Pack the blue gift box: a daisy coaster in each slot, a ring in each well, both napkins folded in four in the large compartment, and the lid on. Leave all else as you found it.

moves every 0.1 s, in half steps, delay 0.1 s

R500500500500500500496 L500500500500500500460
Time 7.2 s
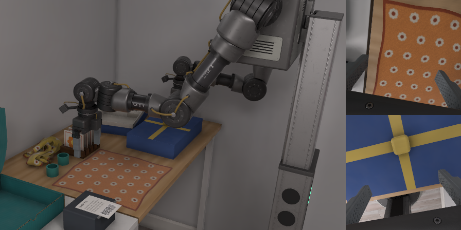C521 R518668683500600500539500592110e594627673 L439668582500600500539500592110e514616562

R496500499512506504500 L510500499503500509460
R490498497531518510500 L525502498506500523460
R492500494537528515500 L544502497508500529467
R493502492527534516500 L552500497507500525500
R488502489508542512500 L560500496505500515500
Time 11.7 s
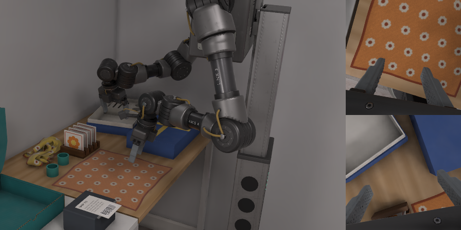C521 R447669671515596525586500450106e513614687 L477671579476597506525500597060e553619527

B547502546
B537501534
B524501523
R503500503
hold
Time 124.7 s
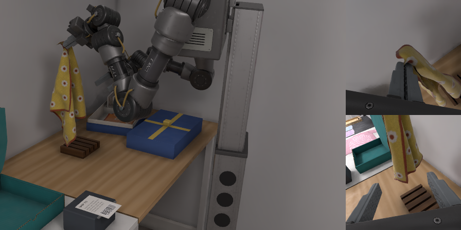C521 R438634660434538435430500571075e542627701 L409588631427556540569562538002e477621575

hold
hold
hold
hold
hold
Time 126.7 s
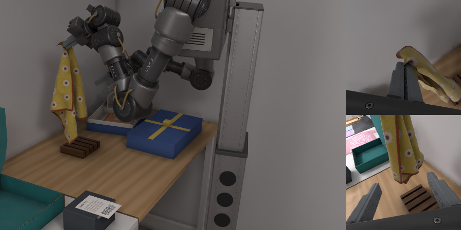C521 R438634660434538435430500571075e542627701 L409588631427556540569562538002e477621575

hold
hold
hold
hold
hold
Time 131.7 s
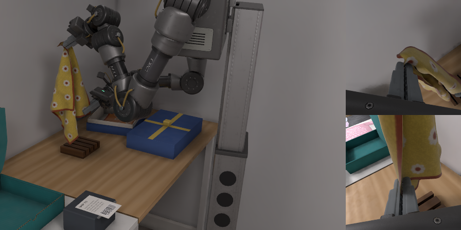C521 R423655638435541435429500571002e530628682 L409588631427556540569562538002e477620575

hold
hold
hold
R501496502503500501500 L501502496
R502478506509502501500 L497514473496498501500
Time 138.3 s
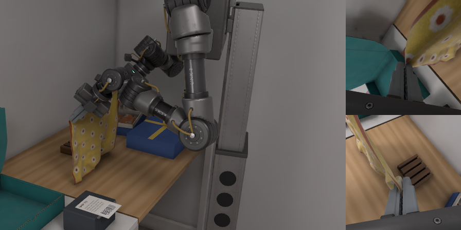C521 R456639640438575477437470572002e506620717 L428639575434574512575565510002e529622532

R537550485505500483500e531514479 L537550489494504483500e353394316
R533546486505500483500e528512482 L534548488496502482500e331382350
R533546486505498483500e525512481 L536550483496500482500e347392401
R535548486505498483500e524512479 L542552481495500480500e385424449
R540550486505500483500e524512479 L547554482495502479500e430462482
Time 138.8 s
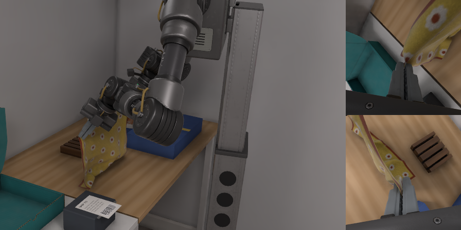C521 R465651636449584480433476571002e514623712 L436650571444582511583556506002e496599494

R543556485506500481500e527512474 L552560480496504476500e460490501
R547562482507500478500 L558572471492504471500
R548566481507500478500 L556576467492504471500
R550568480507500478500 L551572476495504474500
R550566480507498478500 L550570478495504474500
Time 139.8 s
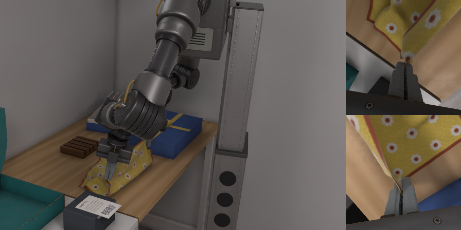C521 R489683626485598492427494568002e523627697 L461683560482598503598518497002e488598495

R548544481505500485500 L550544478496502482500
R545530482506500492500 L547530482499500490500
R545520482504500494500 L547520482500500494500
R547516482504500494500 L547518482500500494500
R547516482502500495500 L544516480500500494500
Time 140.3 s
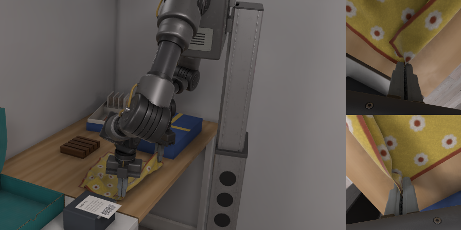C521 R501694621497600498427499568002e523628691 L474694555496600500600504495002e492599495

R543516483502500495500 L543516483500500494500
R526510489 L526510491
hold
hold
hold
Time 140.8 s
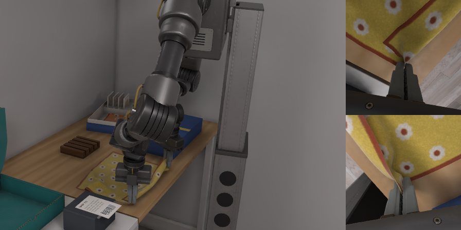C521 R510697618500600500427500568002e524628688 L481697552500600500600500495002e496598493

hold
hold
R501500497 L501500497
hold
hold
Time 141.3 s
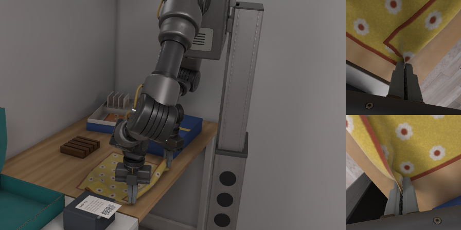C521 R510697618500600500427500568002e524628688 L481697551500600500600500495002e496598493

hold
hold
R501500502500500500522 L500500500500500500522
hold
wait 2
R502494499 L500494500
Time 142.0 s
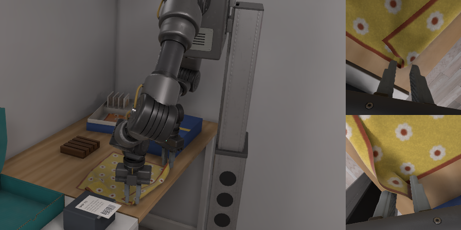C521 R510697618500600500427500568024e524628688 L481697551500600500600500495024e496598493

R501476497 L500476500
R499458498 L500458500
R498450501 L498450501
R493454505501498502512 L493454505499502503512
R484464508496492508500 L482466510491508516500
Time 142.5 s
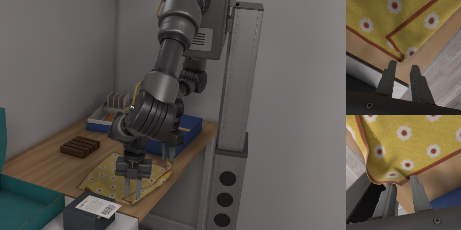C521 R509690618500600499427500568024e533628686 L481690551500600500600500495024e495595491

R470476511490484514500 L476478517488514525500e501506504
R458484513486480522500 L471484521503518516500
R454486514485478524500 L464486523523520500500
R456488513480478522500 L459488523526520491500
R460490512476478517500 L463490521516518486500
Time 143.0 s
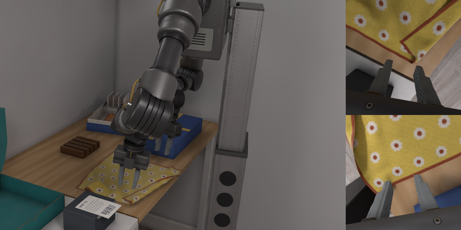C521 R502683620486599490419494558036e524628695 L475684555489599503598512484036e492593490

R459490516478478510500e334436571 L463488521509518484500
R451488524489476498500e418462539 L457484528505522485500
R445486524497472486500e478488510 L453484529504524486500
R462490518501480485500e496500495 L466488523501518491500
R484494508e494500494 L484494510501508496500
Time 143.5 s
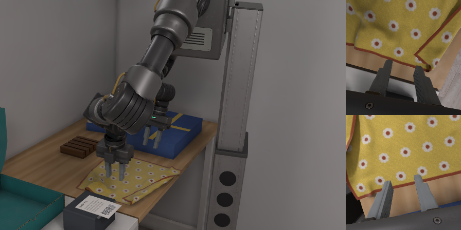C521 R490680625486596474408497540036e496618709 L465680562503599513594502466036e479593495

R498498501501498497500 L498498501
hold
R500502500
hold
hold
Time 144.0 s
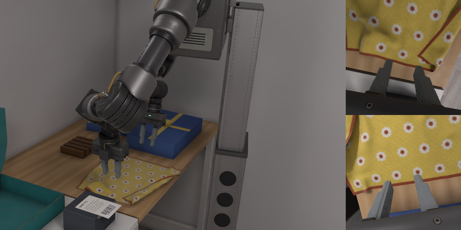C521 R488679625490596474407500537036e495618708 L463680563505599514593500463036e477593497

R505524502 L502524495
R510546503 L506548492
R512560504 L511560490
R512560504 L509558490498498501500
R511560507499500503500 L509560488
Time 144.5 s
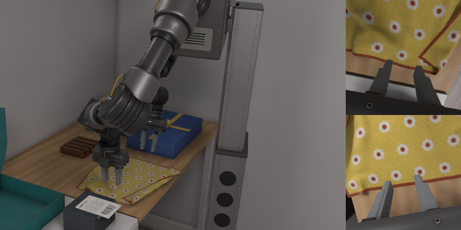C521 R489687626491596475407500537036e497618710 L464687562505599514593500463036e480596497

R510556505e496498506 L507558489
R506546504 L506546494
R503532501 L503532497
R500516500 L499516498
hold
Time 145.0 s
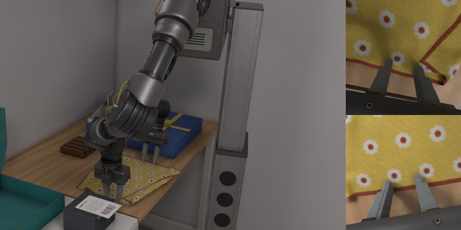C521 R491700627489596474407500537036e497618711 L465700560505599513593500464036e483600500

hold
R500506500500498500490 L500506500500500500490
hold
hold
R499506503502502499497 L500506500500500500497
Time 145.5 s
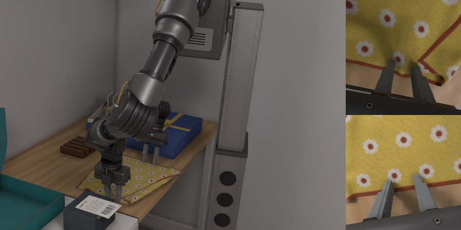C521 R491700627490596473407500536026e497618711 L465700560505599513593500464026e483600500

hold
hold
R499506503500500500490 L500506500501500497490
hold
L500506500500500500500
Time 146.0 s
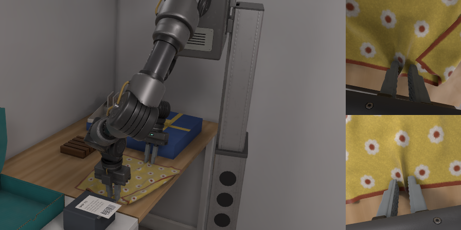C521 R491700627490596474407500536014e497618711 L465700560505599513593500464014e483600500

hold
R498506501503500501493 L500506500500500500493
R498506501502500499493 L500506500500500500493
R500506500
hold
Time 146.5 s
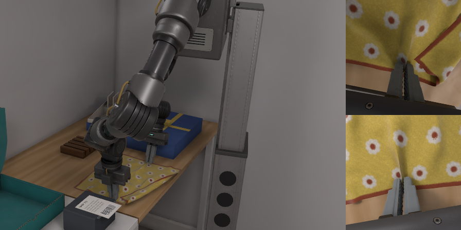C521 R491700627489596474407500536005e497618711 L465700560505599512593500464005e483600500

hold
hold
R500506500500500500495
hold
hold
hold
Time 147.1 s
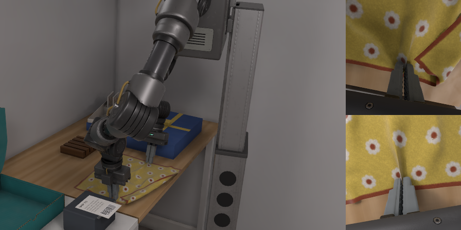C521 R491700627490596474407500536002e497618711 L465700560505599512593500464005e483600500

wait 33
L500506500
hold
hold
hold
hold
hold
hold
hold
hold
hold
hold
hold
R500502500 L500502500
R500492500 L500492500
R498464501500500506500 L498464501504500501495
R498434501500500513500 L496434501507500502500
R497420503500500517500 L496418501508500504500
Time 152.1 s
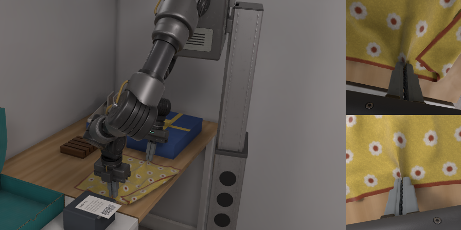C521 R491697627488596474407499536002e497618712 L465698560505599513593501464003e483599498

R497420503500500517500e493490517 L496418501508500504500
R494418502499500515500 L494418502508500504500
R496420501500500513500 L494420502508500504500
R496428499501500510500 L496428501508500504500
R497438497 L498438501505500502500
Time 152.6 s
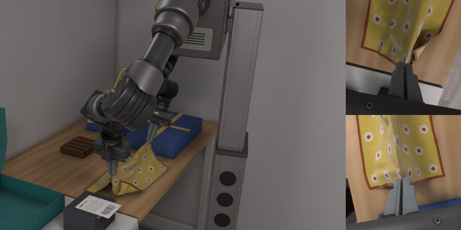C521 R490675627476593473408486536002e500618717 L463675560501598520593507464002e482588490

R497444497501500504500 L500446500505500502500
R496444501e702538410 L496444501505500502500
R493440505503502501500e685514388 L494442502507500502500
R489452512e634498398 L489454504505500502500
R472488518504502501500e544498451 L472492510
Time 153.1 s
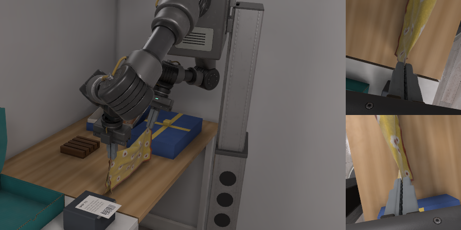C521 R489660627475593473408485536002e544627698 L463660560498597525593511465002e480580485

R455526522e478504504 L457530517501500502500
R445548524502500499500e444506534 L448548522
R448552522499500498500e434504548 L448550522499500503500
R453552518e423498559 L452550519
R455550518e421494564 L455550518497500503500
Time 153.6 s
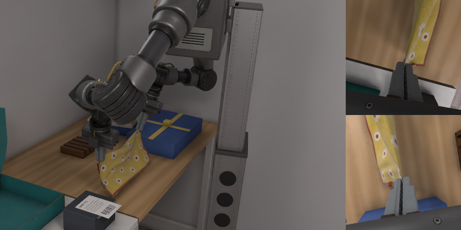C521 R478668632475594475408485536002e542628697 L452668565497597526593512464002e476585490

R453550518e424490561 L453550517
R452550519e434486548 L452550519
R450550520e445486536 L452550519499498503500
R452550519e454488525 L453550518497498503500
R453548518e460490518 L453548517
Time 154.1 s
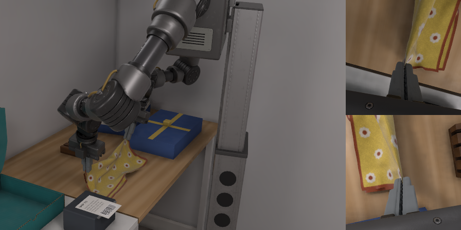C521 R466681637475594475408485536002e524625710 L440681569496597524593513465002e472594500

R453548518 L451548517
R453548518501500502500 L451548517499500503500
R453550518 L452550519
R452550519 L452550519
R459542516 L459544516
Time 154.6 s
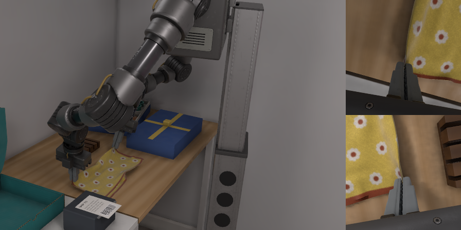C521 R454694642475594475408485536002e514623713 L427694574495597523593513464002e467600511

R476524510 L475524509
hold
hold
R502500499
hold
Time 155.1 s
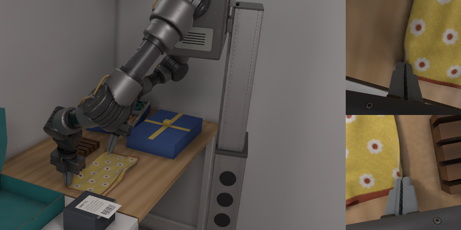C521 R449698643474593475408484536002e510623712 L423698576494597523592514465002e464603518

hold
hold
R494500502 L496502501
R487500505 L494502502
R483502506 L491502505
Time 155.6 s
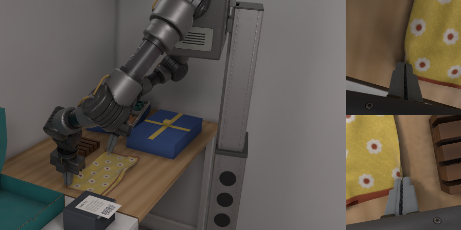C521 R449698643474593475408484536002e510623711 L423699576494597523593514465002e464603518

R485502505 L491502505
R491502503
hold
hold
hold
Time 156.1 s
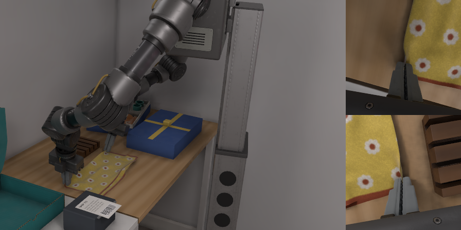C521 R446699645475593475408484536002e508622711 L422699576494597523593514465002e463603519

R498500501500500500520 L499500498498500501520
R498500501
L498500501500500500500
hold
hold
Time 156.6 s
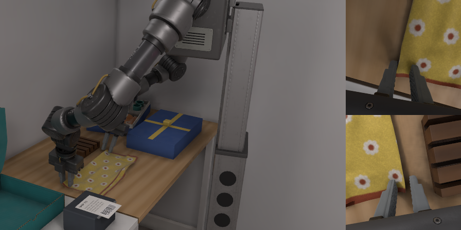C521 R446699645475594475408484536022e508622711 L421699576494597522592514464022e463603519

hold
R500482500501500502500 L500482500501500502500
R496448501501500504500 L496448501503500503500
R494420502499500504500 L494420502505500507500
R494410502499500504500 L494410502505500507500e494464458
R496410501500500506500 L497412503505500507500
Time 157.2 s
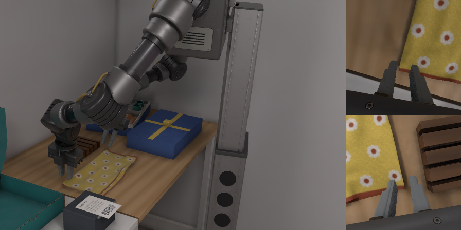C521 R445690645473593475408482536022e509622713 L421690577492597524592517465022e463600514

R494412502498500507500 L494412502505500507500
R494430502499500504500 L494432502504500505500
R497464503501500502500 L498464501
hold
L500500500
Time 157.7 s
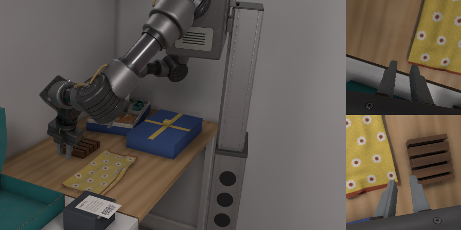C521 R444671645468591475409478536022e510623710 L420672577487595527591523466022e461593507

hold
B500500501
B500500509
B500500523
R499500498 B500500539
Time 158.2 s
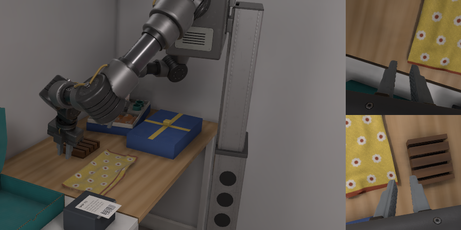C521 R444671645469592475409478535022e509623710 L420672576487595527592522466022e462593506

B500500552
R501500496 L502500495 B500500562
B500500567
B500500570
R500498500 B500500569
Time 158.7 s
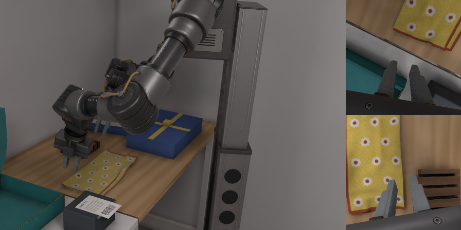C521 R442671625474592469404479516022e493623702 L432672552482595524596522485022e487593493

B500500562
R500500500 B500500552
B500500540
L499500503 B500500525
R499500504 L497500503 B500500510
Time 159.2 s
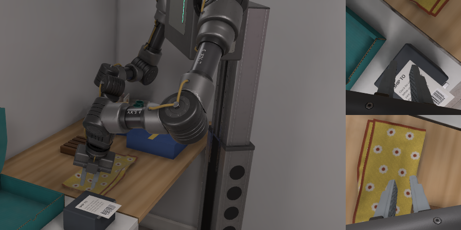C521 R443671604481592465402478496022e476623689 L448672532477595520597522505022e516593484

hold
hold
hold
L500500500
hold
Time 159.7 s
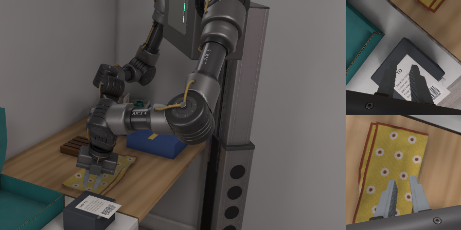C521 R444671602482592464403479493022e475623688 L451672529477595519597522508022e519593484

hold
hold
R498502501491494510514 L503502514500494500514
R497506503481488519500 L506504528503488501500
R496506508476486528500e502482597 L509506537503484501500
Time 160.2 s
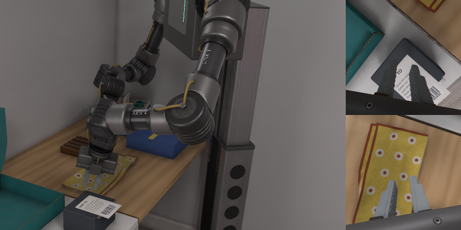C521 R443671601481590462403477493022e475622691 L451672530476595519597522510022e518593485

R496504508485486535500 L509504539503482501500
R496504506500488542500 L508504542503482501500
R493506505515490543500 L509506539502482499500
R494508506531490540500 L510508541502480499500
R494510508543490532500 L510510547504478499500
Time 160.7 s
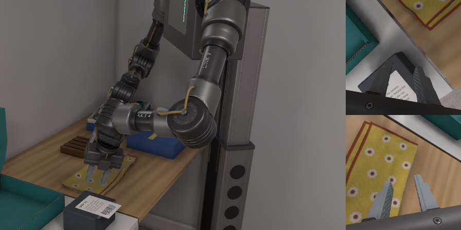C521 R442673603463580453414452485036e474620704 L453673539473595517595523523036e520598489

R494510508552490520500 L510510554504476499500
R493510509556488508500 L513510561504474499500
R490510508556484495500 L515510567504470499500
R490512508551480482500 L516512575504466501500
R491512510541474473500 L518512581503462501500
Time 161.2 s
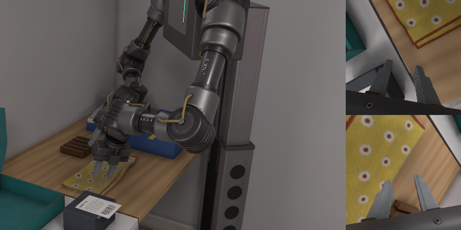C521 R440676605453587484427452452036e464618688 L456676554471595514587520546036e520606498

R490514514531470468500 L522512588504460501500
R489516517522466467500 L523514596505458496500
R486518515519462470500 L522516600505454490500
R486518515515458476500 L519516603507452483500
R484516514510456480500 L519516603507452478500
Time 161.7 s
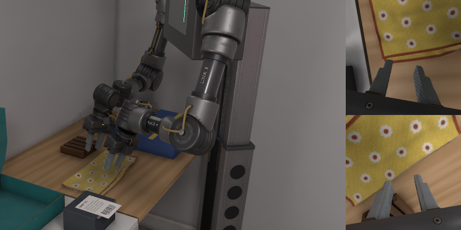C521 R438680608480598500437487424036e485626677 L462679577470595507565516574036e523619518

R486514514504458475500 L522516598508454474500
R489512510499464473500 L521512584508462474500
R498508505498480482500 L515508548505478483500
hold
L499500498
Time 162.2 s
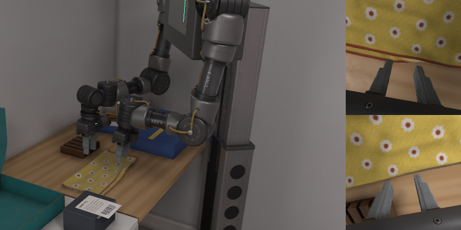C521 R435683611500600499463499407036e491626665 L466683599487599505537500593036e529627554

hold
hold
R500512500500498500500 L501514502500500500500
R501532497 L500534500499498498500
R502546495503498501500 L501546496501496496500
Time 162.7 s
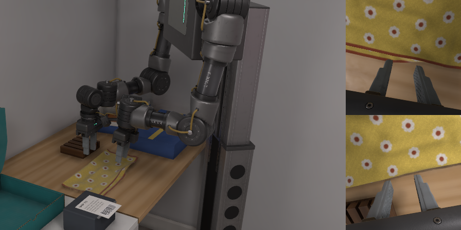C521 R435684611500600499464500407036e491626665 L466684599487599505537500593036e528627553

R500550494503498501500 L501550496
R501548496500496500500 L502550499501498497500
R502548495e497498491 L502550499499498498500
R503540497e499498490 L502542499499498498500
R502532499501498502500e498498494 L502532499
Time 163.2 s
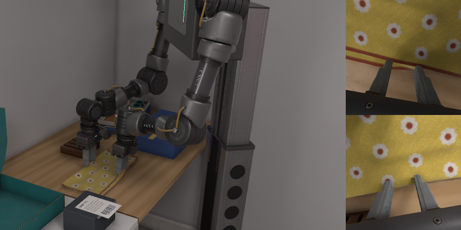C521 R436696609500600500466501406036e488625664 L467696598490599504534500594036e519625543

R500518500 L500518500
R500508500
L500504500
R501504502500500500490 L500504500500500500490
hold
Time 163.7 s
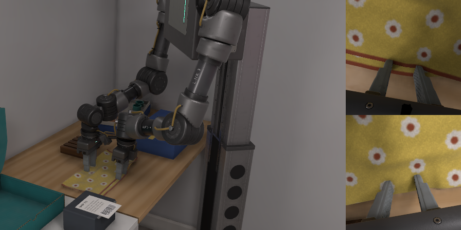C521 R436700609499600501467500406036e488625663 L467700598490599504534500594036e517624542

hold
hold
R501504502500502500497 L500504500500500500497
hold
hold
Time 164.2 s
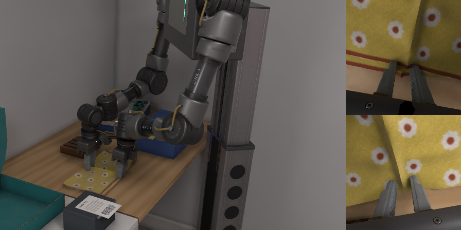C521 R436700609499600500467500406023e488625663 L467700598490599504534500594023e517624542

R501504502501500497490 L499504498500500500490
hold
hold
R500504500500500500493 L500504500500500500493
R500504500500500500493 L500504500500500500493
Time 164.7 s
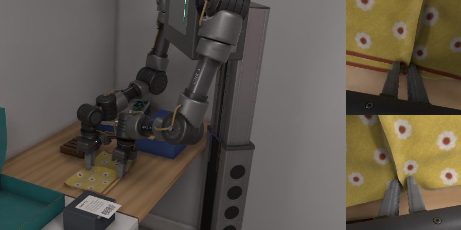C521 R436700609500600500466500406014e488625663 L467700598490599504534500594013e517624542

hold
hold
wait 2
L500504500501502497495
hold
L502504499500500500500
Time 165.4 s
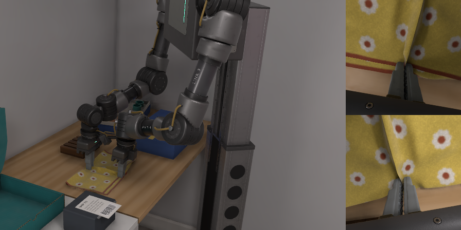C521 R436700609500600500466500406004e488625663 L467700598490599504534500594002e517624542

hold
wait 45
R501502502 L500502500
R501498502 L500496500
R501496502500500500495
L500496500
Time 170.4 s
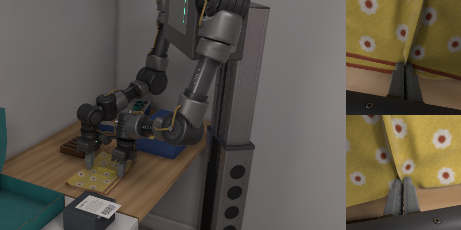C521 R436700609500600500466500406004e488625663 L467700598490599504534500594002e517624542

R502498499
hold
hold
hold
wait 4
R498464501495500515500 L500464500503500514500
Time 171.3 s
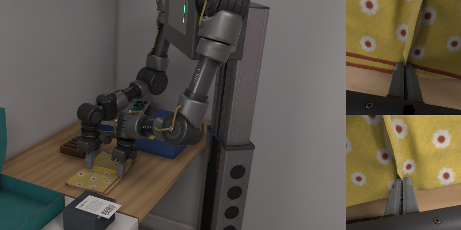C521 R436700609500600500466500406002e488625663 L467699598490599504534500594002e518624542

R498428501487500528500 L500428500505500526500
R502408499482500534500 L504408501506500528500
R503406501481500530500 L505406502504500524500
R500408500480500528500 L503408501502500518500
R496408499480500526500 L495410498501500515500
